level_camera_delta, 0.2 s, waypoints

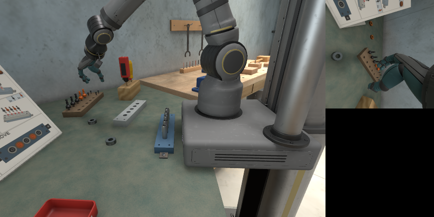R -278 139 643, 8 87 50, -99 0 15, 50, tips 12 8 105, 20 71 106, 6 71 106. Base. Camera 1167, -2 39 92, 100 4 0

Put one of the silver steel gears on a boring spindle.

R513473548500500500512t500494500i500506499m500506499 B500500500
